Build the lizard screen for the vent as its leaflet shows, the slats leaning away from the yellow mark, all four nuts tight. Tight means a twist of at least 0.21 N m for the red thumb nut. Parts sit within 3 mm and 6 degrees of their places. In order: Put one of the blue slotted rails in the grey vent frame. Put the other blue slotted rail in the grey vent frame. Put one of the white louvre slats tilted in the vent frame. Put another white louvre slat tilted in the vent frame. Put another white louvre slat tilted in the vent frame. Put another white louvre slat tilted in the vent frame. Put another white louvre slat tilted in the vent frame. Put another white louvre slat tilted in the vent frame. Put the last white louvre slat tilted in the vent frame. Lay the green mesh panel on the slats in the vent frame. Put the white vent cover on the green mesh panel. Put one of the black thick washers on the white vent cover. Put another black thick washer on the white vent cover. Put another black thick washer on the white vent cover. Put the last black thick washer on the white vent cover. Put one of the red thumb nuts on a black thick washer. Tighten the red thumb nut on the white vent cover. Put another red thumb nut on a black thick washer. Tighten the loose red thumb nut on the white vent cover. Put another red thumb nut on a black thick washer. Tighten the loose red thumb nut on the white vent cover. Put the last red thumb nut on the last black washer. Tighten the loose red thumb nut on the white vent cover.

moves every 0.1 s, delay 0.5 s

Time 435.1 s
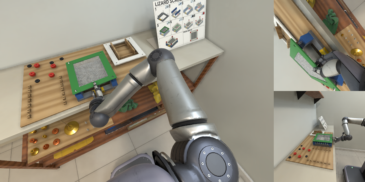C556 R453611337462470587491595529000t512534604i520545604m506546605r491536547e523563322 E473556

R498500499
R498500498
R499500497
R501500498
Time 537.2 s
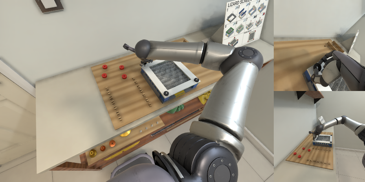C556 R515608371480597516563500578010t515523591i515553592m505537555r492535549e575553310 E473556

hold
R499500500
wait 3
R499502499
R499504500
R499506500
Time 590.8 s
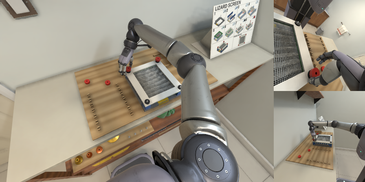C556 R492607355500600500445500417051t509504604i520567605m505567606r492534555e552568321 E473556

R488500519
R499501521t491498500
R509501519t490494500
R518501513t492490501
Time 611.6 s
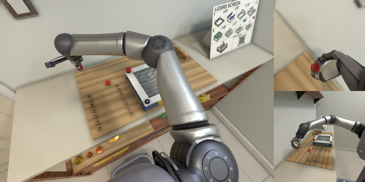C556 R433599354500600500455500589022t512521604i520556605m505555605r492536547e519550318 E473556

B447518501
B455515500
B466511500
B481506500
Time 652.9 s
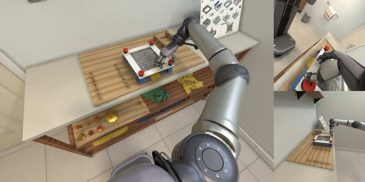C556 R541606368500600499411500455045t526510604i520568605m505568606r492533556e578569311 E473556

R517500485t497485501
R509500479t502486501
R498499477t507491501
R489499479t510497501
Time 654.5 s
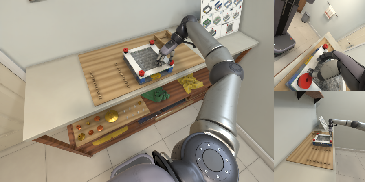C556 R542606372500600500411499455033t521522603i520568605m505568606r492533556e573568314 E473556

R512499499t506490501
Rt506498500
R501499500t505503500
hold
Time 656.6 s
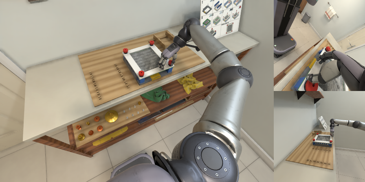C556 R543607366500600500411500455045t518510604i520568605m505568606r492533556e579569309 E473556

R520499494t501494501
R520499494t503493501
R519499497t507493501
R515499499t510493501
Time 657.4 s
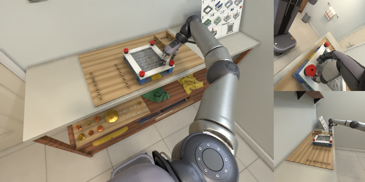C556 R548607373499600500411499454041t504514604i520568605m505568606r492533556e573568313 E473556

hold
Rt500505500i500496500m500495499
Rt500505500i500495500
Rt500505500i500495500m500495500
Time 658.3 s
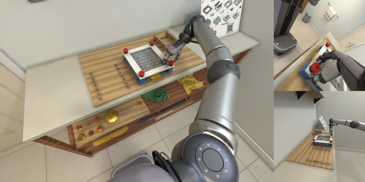C556 R551607373500600500411500455037t513515604i520564605m505564605r492533556e573568313 E473556

Rt500499500i500496500m500495500
Rt500501500i499500500m501500500
Rt500510498i499497499m500497499r500501499
Rt501519495i499494498m500494497r500500497
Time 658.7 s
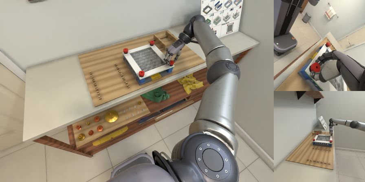C556 R551607373500600500411500455026t513519605i520558605m505558605r492533556e573568313 E473556

R499499499500504500500t502523493i499490497m500491496
R499499499500523499500t502521493r500500498
R499499499500545499500i499490497m499489496r500500498
R499499499501563500500r500500498
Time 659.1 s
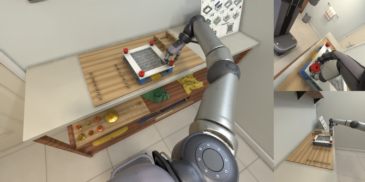C556 R551607373500600500411500455024t513519605i520556605m505556605r492534555e573568313 E473556

R499499499501572501500m499489496r500500498
R499499500501575501500
R499498500501572502500t505520494r500500498
R499498500501553502500
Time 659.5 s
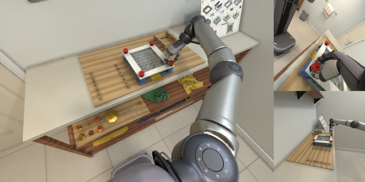C556 R551607373501600500406500465021t513522604i520556605m506556605r492534553e575568312 E473556

R499498500t511520494r500500498
R499498499501513501500
Rt514519494i497490497r500501499
hold
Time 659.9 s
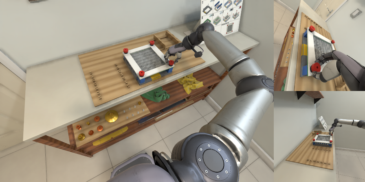C556 R551608373502600499408502539020t508522604i521555605m505556605r492534551e591568298 E473556

Rt516520494r500501499
R499498499500504500500
R499498499500522500500
R499498499500541500500t516520493r500501499
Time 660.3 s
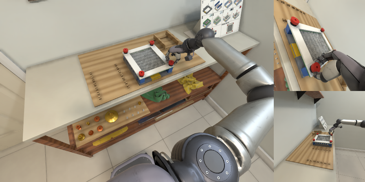C556 R551608373500600500427500569019t506524603i521555605m505555605r492534548e596569290 E473556

R499498499501541500500
R499498499501529500500
hold
hold
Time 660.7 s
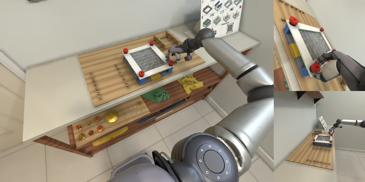C556 R551607373500600500431500573019t507523604i521555605m505555605r492535547e596569289 E473556

hold
hold
Rt512518495i498490497m499491496
Rt506507499i499496499m500496499
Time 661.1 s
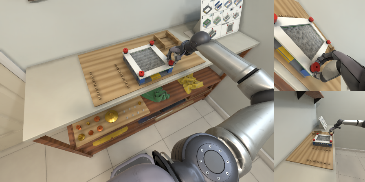C556 R551607373500600500459500591019t507523604i521555605m505555605r492536547e598569288 E473556

Rt500499500i500501500m500501500
Rt501498500i500502500m500502500
Rt502497500i500503500m500503500
Rt502496500i500504500m500504500
R499499499t504489500i499510500m500510500r500499503
Rt505490500r500498505
Rt504494501r500498506
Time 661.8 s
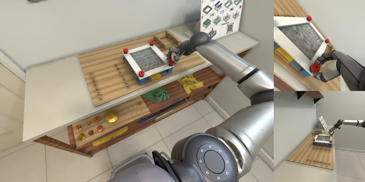C556 R551607373500600500462500592020t505522604i521555605m505556605r492536547e598569287 E473556

Rt503498501r500499505
Rr500500504
hold
hold
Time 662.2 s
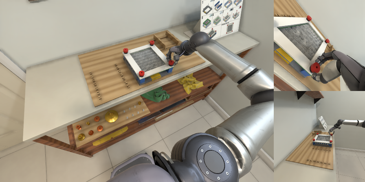C556 R551607373500600500462500593036t508515604i521563605m505564605r492535548e598569288 E473556

R499494499
R499488500
R500478502500499500500
R501471506
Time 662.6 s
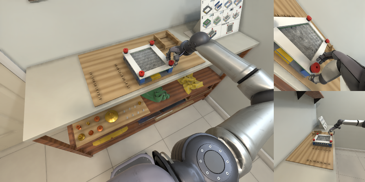C556 R551607373500600500462500593044t512510605i520567605m505567605r492534555e598569288 E473556

R503466511500498500500
R505465515500497500500
R506465519500497500500
R507465520500497500500
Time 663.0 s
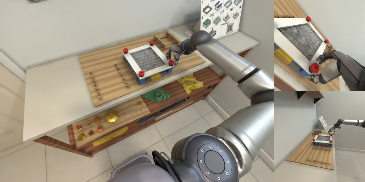C556 R551604373500600500462500593044t512511605i520567605m505567605r492534555e598569288 E473556

R506465520500497500500
R506466519500497500500
R505471516501497500500
R504477513
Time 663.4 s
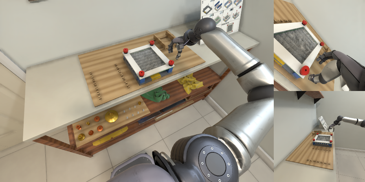C556 R553595377500600500460500592044t512511605i520567605m505567605r492534555e596568291 E473556

R502485507
R501492503500499500500
hold
hold
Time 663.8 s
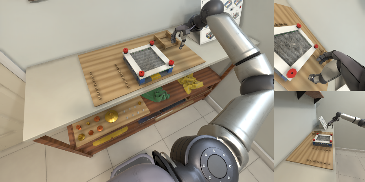C556 R555585383500600499457500590044t512511605i520567605m505567605r492534555e592565297 E473556

hold
hold
hold
hold
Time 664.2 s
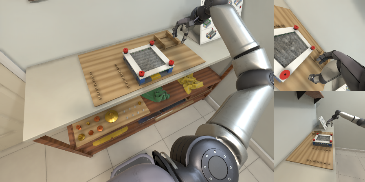C556 R556580386499600500455500590044t512511605i520567605m505567605r492534555e589563300 E473556

hold
hold
hold
hold
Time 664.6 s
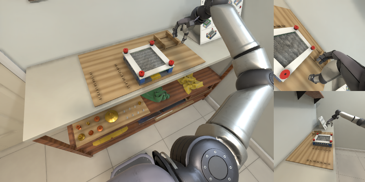C556 R556580386499600500455500589044t512511605i520567605m505567605r492534555e589563300 E473556

hold
hold
hold
hold
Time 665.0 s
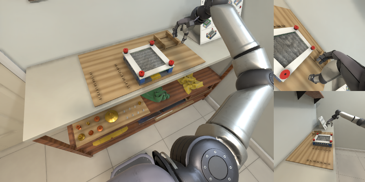C556 R556580386499600500455500589044t512511605i520567605m505567605r492534555e589563300 E473556

done
